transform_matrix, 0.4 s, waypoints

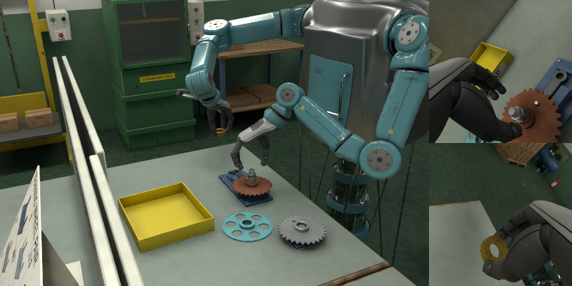R 393 -209 129, -1 0 -100, -88 -48 1, 35, tips 14 22 124, 21 73 125, 4 71 125. L 394 23 112, 0 0 -100, -97 26 0, 53, tips 15 -13 125, 21 -80 126, 4 -80 125. Base. Camera 880 951 624, -34 -85 -39, -92 39 -3
right matrix: 0.477 -0.879 -0.007 0.393 -0.879 -0.477 -0.004 -0.209 0.000 0.008 -1.000 0.129; gripper: 0.035; thumb: 0.014 0.022 0.124; index: 0.021 0.073 0.125; middle: 0.004 0.071 0.125
left matrix: -0.262 -0.965 -0.001 0.394 -0.965 0.262 0.001 0.023 0.000 0.001 -1.000 0.112; gripper: 0.053; thumb: 0.015 -0.013 0.125; index: 0.021 -0.080 0.126; middle: 0.004 -0.080 0.125
base: 0.000 0.000 0.000

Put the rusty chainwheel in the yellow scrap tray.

right gripper: 0.020; thumb: 0.016 0.041 0.119; index: 0.020 0.059 0.122; middle: 0.005 0.065 0.123
left matrix: -0.262 -0.965 0.000 0.394 -0.965 0.262 -0.001 0.025 0.001 0.000 -1.000 0.062
